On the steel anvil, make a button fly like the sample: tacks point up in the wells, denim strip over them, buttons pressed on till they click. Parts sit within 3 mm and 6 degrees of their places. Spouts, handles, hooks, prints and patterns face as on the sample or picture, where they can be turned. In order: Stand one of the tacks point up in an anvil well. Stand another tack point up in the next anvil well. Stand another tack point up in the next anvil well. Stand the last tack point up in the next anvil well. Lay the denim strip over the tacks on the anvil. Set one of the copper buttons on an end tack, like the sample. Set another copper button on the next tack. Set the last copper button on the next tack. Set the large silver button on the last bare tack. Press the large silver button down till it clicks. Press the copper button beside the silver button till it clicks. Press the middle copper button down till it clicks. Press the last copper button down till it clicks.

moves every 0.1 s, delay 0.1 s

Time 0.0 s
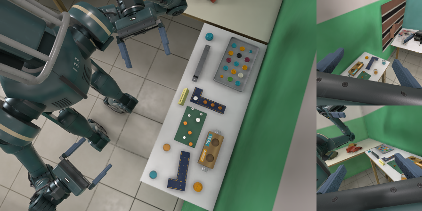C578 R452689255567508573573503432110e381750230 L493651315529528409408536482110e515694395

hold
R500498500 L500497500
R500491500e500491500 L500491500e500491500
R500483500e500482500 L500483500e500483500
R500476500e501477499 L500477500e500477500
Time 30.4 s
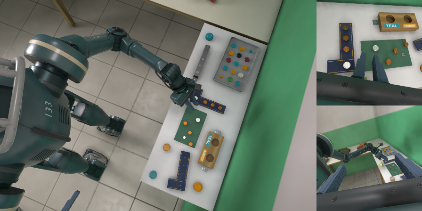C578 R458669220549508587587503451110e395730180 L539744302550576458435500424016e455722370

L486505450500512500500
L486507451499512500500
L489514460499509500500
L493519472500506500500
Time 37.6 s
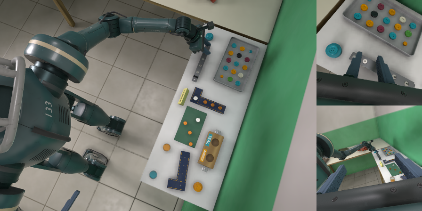C578 R458669220549508587587503451110e395730180 L560749376564576494490500400033e450714382

L488491452499483508500e518512478
L488494451498483508500e521512474
L489495449497484508500e524502479
L489497450497484507500e527493485
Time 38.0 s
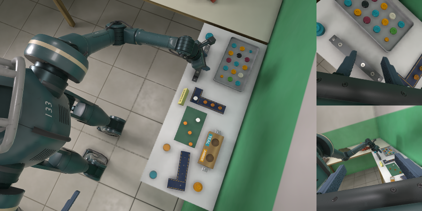C578 R458669220549508587587503451110e395730179 L555744354554584508517498401056e457718374

L488498450497483507500e529489485
L487499451496483507500e530490482
L488499451495484507500e529491478
L488500451495484507500e527491475
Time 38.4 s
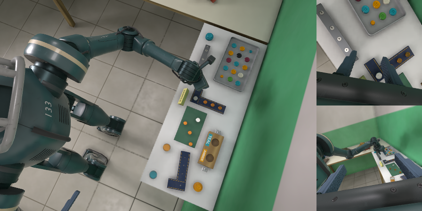C578 R458669220549508587587503451110e395730180 L551743335544589515538497407056e469714367

L488499450495484506500e526490472
L488499451494484506500e524490472
L488500450494484506500e523489471
L488500450494484505500e521488470
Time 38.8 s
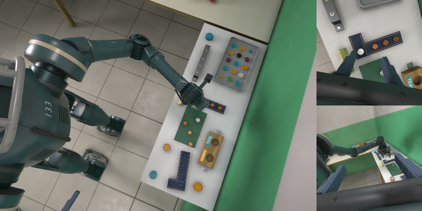C578 R458670220549508587587503451110e395730180 L545743311530594517561495421056e481710355

L488499451493484504500e518487471
L488499451493484504500e516487471
L488500451493484504500e515486471
L488501451492484503500e513487471
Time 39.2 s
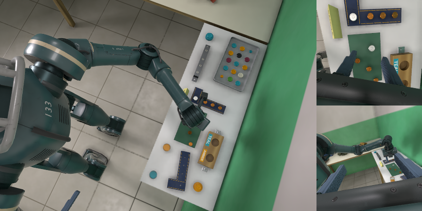C578 R458669220549508587587503451110e395730180 L540743289519597513579493439056e489705342

L488500451492483503500e507493468
L488500451492484502500
L488501450492484502500
L488502450492484501500
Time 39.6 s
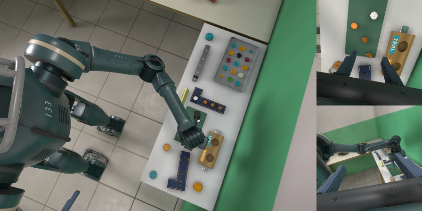C578 R458669220549508587587503451110e395730180 L535744268512599506592491461056e493702328

L488503450492485501500
L489505452495491500500
L489507453
L490511459
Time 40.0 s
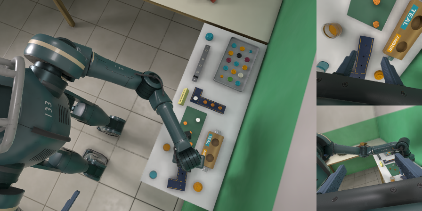C578 R458669220549508587587503451110e395730180 L531745246510600499598490481056e491703312

L493516470
L497516484
L499512495499500500500
L500507500
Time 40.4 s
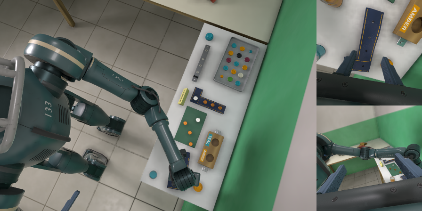C578 R458670220549508587587503451110e395730180 L528751233510599499598490482056e487701299

L500503501
hold
hold
L499504500501500503494
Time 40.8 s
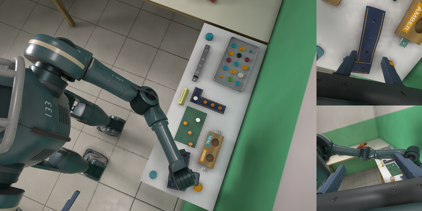C578 R458669220549508587587503451110e395730180 L528753233510599498598490482056e487702300

L498509500501500507500
L497513500501500507500
L498514501501500505500
L499512500501500503500
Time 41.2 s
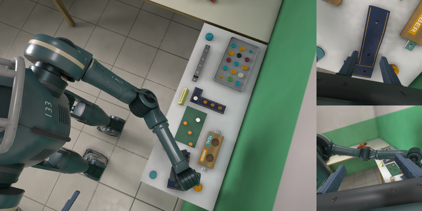C578 R458670220549508587587503451110e395730180 L527758233502600500598498482050e486702297

L500508499
hold
hold
hold
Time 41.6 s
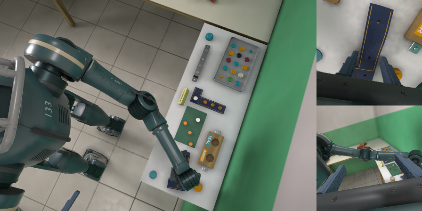C578 R458669220549508587587503451110e395730180 L527760233500600500598500482050e485701295

L500500500500500500497
L500500500500500500496
hold
L500500500500500500497
hold
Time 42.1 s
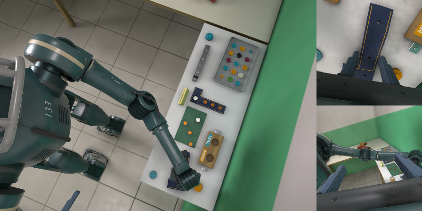C578 R458669220549508587587503451110e395730180 L527760233500600500598500482043e485702295

L500500500500500500497
hold
hold
L500493500
L500485500
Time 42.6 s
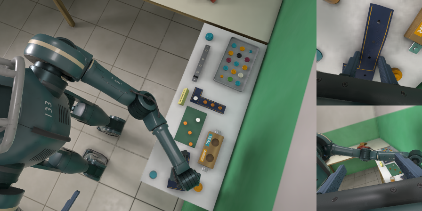C578 R458669220549508587587503451110e395730180 L527760233500600500598500482042e485702295

L500478501500500500496
L500475501500501500509
L500473501500508500500
L500472502500515501500
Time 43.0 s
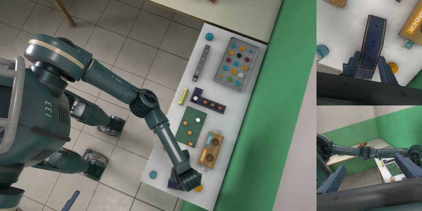C578 R458669220549508587587503451110e395730180 L527753233500600500598500482042e487699297

L503476510501519501500
L506480517501520500500
L507488522500519500500
L507493525500519501500
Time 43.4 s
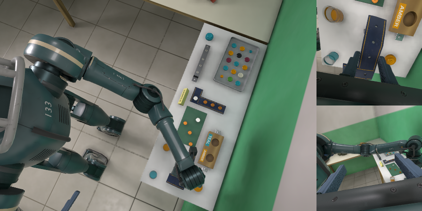C578 R458670220549508587587503451110e395730180 L528741237500600500590500457042e491696301

L508497527500519501500
L509497527500519500500
L508498527500519500500
L508498526501519501500e503502521
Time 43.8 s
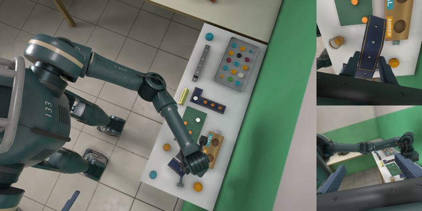C578 R458670220549508587587503451110e395730180 L531739248500600500574500433042e494696312

L508498526501519501500
L509498526500519500500
L509499526500519500500
L509500527500520501500
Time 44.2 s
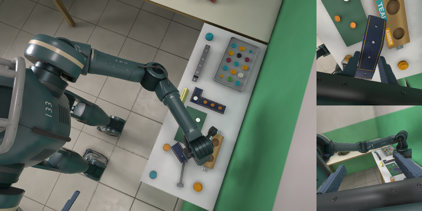C578 R458670220549508587587503451110e395730180 L535738259500600500552500415042e495696321

L509500527500520501500
L508499526500519500500
L508500526501519500500
L508500526501519500500
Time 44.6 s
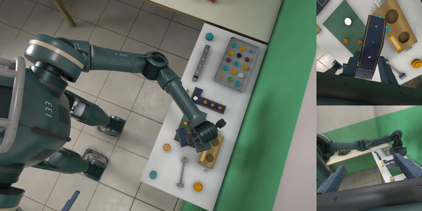C578 R458669220549508587587503451110e395730180 L538738271500600500525500403042e496695331

L509500527500519501500
L509500527500519501500
L509500526500519500500
L508500524500518500500
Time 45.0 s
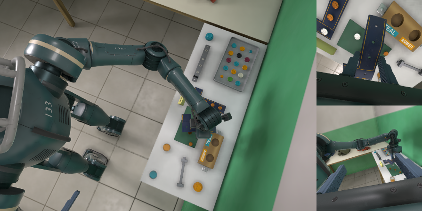C578 R458669220549508587587503451110e395730180 L542738283500600500497500400042e496693340

L504500515500512500500
hold
L500500500
hold
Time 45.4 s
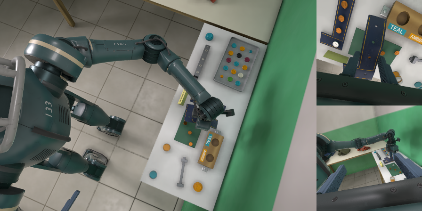C578 R458669220549508587587503451110e395730180 L544738289500600500479500402042e495692345

L501500502500501500500
L504500511500508500500
L507500521500515501500
L508500526500519501500
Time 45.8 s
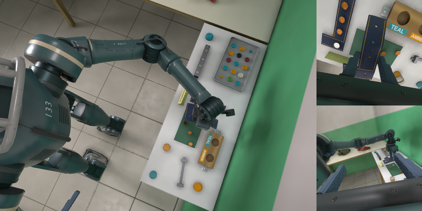C578 R458670220549508587587503451110e395730180 L544738291500600500474500403042e495691346

L508500526500519500500
L509500526500519500500
L509500526500519501500
L508500526500519501500
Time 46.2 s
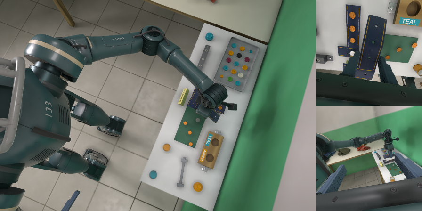C578 R458669220549508587587503451110e395730180 L548738303500600500448500414042e493689353

L508501527500520500500
L508501527500520500500
L508500527500519500497
L509500526500519500496
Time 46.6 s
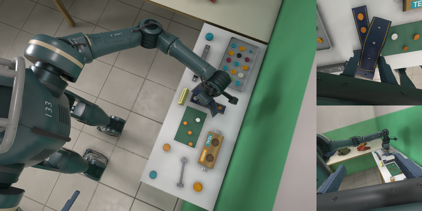C578 R458669220549508587587503451110e395730180 L551738314500600500426500433041e492687358

L509501526500520501500
L508501525500519501503
L505500514499511500500
hold
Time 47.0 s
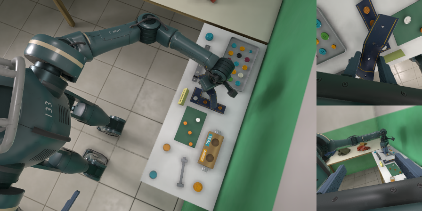C578 R458670220549508587587503451110e395730180 L555738325500600500410500457040e490685362

L500500500
L500500500500500500500
L501499505501506498500
L503499510501513497500
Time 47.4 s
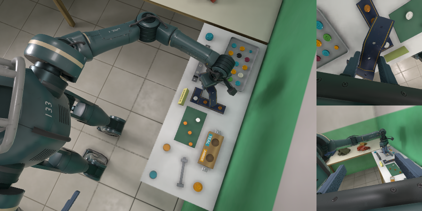C578 R458670220549508587587503451110e395730180 L555738327500600499409500460040e490685363

L505499518501517496500
L507499524501518495500
L507499527501518495500
L507499528500518495500
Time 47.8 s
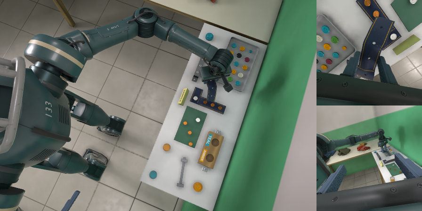C578 R458670220549508587587503451110e395730180 L557737334506600501402506481040e487684368

L508501528500518495500
L508503528500518495500
L507506528499518495500
L507508528499518495500
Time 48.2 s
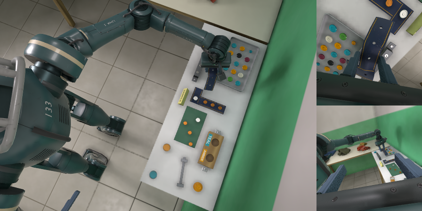C578 R458669220549508587587503451110e395730180 L560738346514599499401514508040e483682374

L507510526499517495500
L507512524498517495500
L505512516498512497500
L502510508
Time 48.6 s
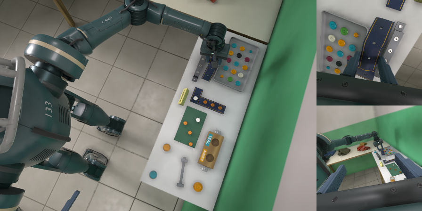C578 R458670220549508587587503451110e395730180 L563742357521598493408522533040e479682378

L500507501500501500500
hold
hold
hold
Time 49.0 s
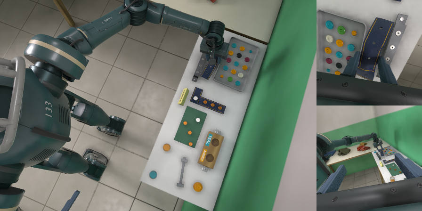C578 R458669220549508587587503451110e395730180 L564745359521597491410523537040e479683378

L495500502500500498500
L490500504499499495500
L483500506498499493500
L480500506497499492500
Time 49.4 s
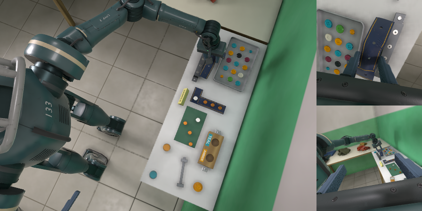C578 R458670220549508587587503451110e395730180 L561744361526596491411528536040e476682382

L480501505497499493500
L484503504497500494500
L492504503
L498505502
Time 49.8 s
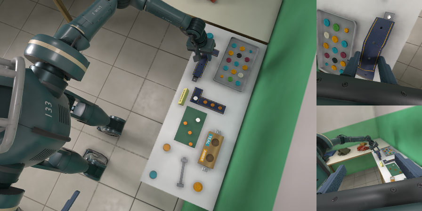C578 R458669220549508587587503451110e395730180 L554745362535593488414537534040e466676391

L500505501500500500500
L501505502
L501505503
L501505503
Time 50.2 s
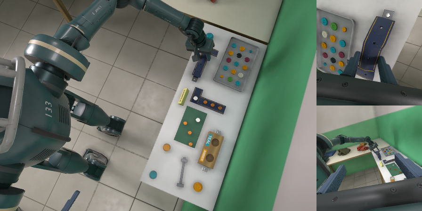C578 R458669220549508587587503451110e395730180 L554747363536592487414538534040e465676392

L502505503
L502506504
L501506503
L501506503
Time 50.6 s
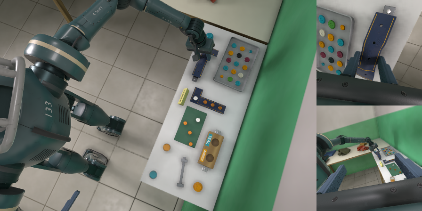C578 R458669220549508587587503451110e395730180 L554749365536592487414538534040e466677391

L501505502
L501504502
L500503501
L500501500
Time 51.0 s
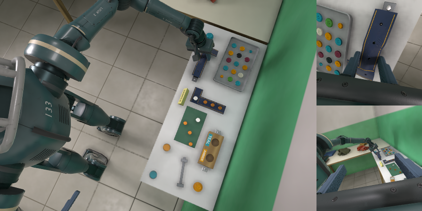C578 R458670220549508587587503451110e395730180 L555751366536592488414538534040e466678391

hold
hold
hold
L500500500
L500502500
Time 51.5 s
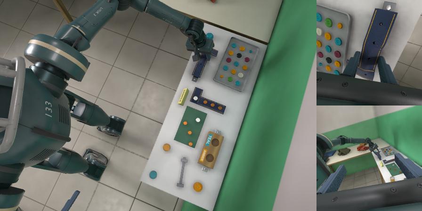C578 R458670220549508587587503451110e395730180 L555751366536592488414538534040e466678391

L500504501500500501500
L501505501502500505500
L501505501504500508500
L501505501505500511500
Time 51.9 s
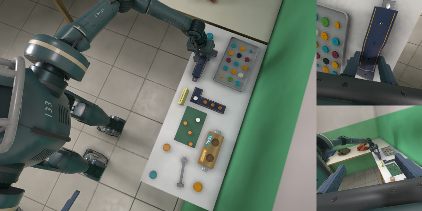C578 R458669220549508587587503451110e395730180 L555753366532594489412533535040e467680390

L500504501506500514500
L499503501506500514500
L499502501506500512500
L500501501504500508500
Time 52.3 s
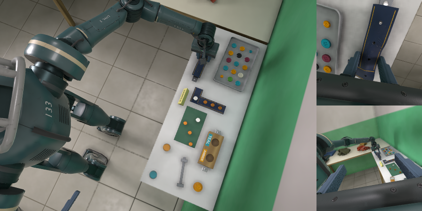C578 R458670220549508587587503451110e395730180 L554755366515599495408516536040e475684382

hold
hold
L499500500
hold
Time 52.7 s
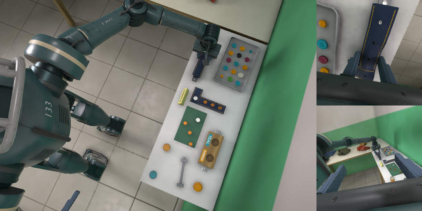C578 R458669220549508587587503451110e395730180 L554755367508600499407508537040e478685379

L500500500
hold
L500500500500500500510
hold
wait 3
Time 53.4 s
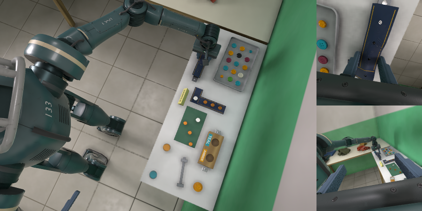C578 R458670220549508587587503451110e395730180 L554756367508600499407508537040e478685379

hold
hold
hold
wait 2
L500493500
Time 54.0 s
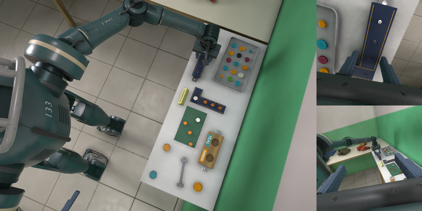C578 R458669220549508587587503451110e395730180 L554755367508600499407508537050e478685379

L500487498500499500500
L496482485496493502500
L492481471492487504500
L489485463491484504500
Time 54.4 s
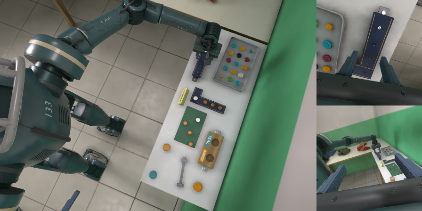C578 R458669220549508587587503451110e395730180 L553750362506600495405507530050e478684380

L488490459490484503500
L487494456490484503500
L488496456490483502500
L487497456489483502500
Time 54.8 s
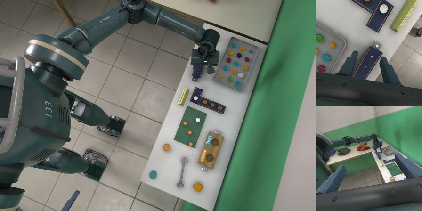C578 R458669220549508587587503451110e395730180 L549746347505598483401506508050e477684381

L487498457488484501500
L487499457489484500500
L488499457489483499500
L488500457489483498500
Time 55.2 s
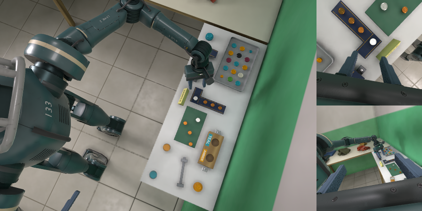C578 R458669220549508587587503451110e395730180 L543745325511594468402504480050e475685382

L488501458489484498500
L487502458489484498500
L487502458490483497500
L487504458490483496500e502508495
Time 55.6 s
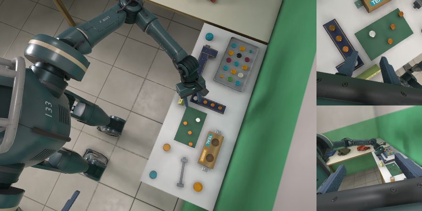C578 R458669220549508587587503451110e395730180 L539745309521588458409502459050e473687383

L488506458490483495500
L491510465490483494500
L492514472491484495500
L496513485494490497500
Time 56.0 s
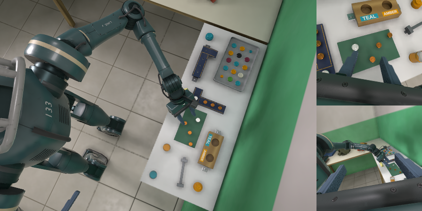C578 R458670220549508587587503451110e395731179 L533749290540579453423501436050e474693380

L499510495
L500506500
L500503501
hold
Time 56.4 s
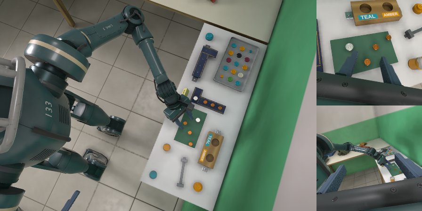C578 R458669220549508587587503451110e395730179 L533753288544576453427500431050e473697378

hold
L501506500500500500476
L501512499
L500514499
